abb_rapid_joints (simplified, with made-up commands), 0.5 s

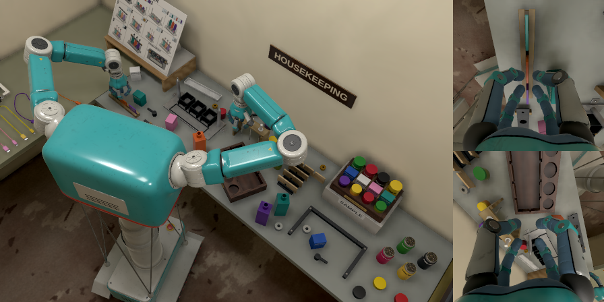R joints 82 86 -64 124 107 -93 -28, 363 -320 269, -1 -1 -100, 7 100 -1, 35, tips 0 -24 123, 24 0 123, 0 24 123, -24 0 123. L joints 84 62 -96 101 -88 65 78, 463 280 81, 0 0 -100, 91 41 0, 21, tips 0 17 123, 17 0 123, 0 -17 123, -17 0 123. Torso joints 436. Base. Camera -600 -570 1545, 54 16 -83, 35 -94 4
T_ROB_R: MoveAbsJ [82.3,85.6,-63.6,123.9,106.9,-92.8,-27.9], v10, fine, tool0;
T_ROB_R: g_MoveTo 34.7;
T_ROB_R: Set_thumb [0.0,-24.0,123.2];
T_ROB_R: Set_index [24.0,0.0,123.2];
T_ROB_R: Set_middle [0.0,24.1,123.2];
T_ROB_R: Set_ring [-24.0,0.0,123.2];
T_ROB_L: MoveAbsJ [83.8,62.2,-96.4,101.1,-87.7,64.9,78.4], v10, fine, tool0;
T_ROB_L: g_MoveTo 21.1;
T_ROB_L: Set_thumb [0.0,17.4,123.1];
T_ROB_L: Set_index [17.2,0.0,122.8];
T_ROB_L: Set_middle [0.0,-17.0,123.2];
T_ROB_L: Set_ring [-17.2,0.0,122.8];
Set_torso [436.1];
Set_base [0.0,0.0,0.0];

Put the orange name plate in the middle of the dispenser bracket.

T_ROB_R: MoveAbsJ [82.2,85.5,-63.7,124.0,106.9,-92.8,-27.8], v10, fine, tool0;
T_ROB_R: g_MoveTo 34.9;
T_ROB_R: Set_thumb [0.0,-24.1,123.2];
T_ROB_R: Set_index [24.5,0.0,123.5];
T_ROB_R: Set_middle [0.0,24.5,123.5];
T_ROB_R: Set_ring [-24.5,0.0,123.5];
T_ROB_L: MoveAbsJ [80.7,59.7,-97.6,99.4,-91.1,62.3,80.3], v80, fine, tool0;
T_ROB_L: Set_thumb [0.0,16.7,122.3];
T_ROB_L: Set_index [17.5,0.0,122.9];
T_ROB_L: Set_middle [0.0,-17.3,123.4];
T_ROB_L: Set_ring [-17.5,0.0,122.9];
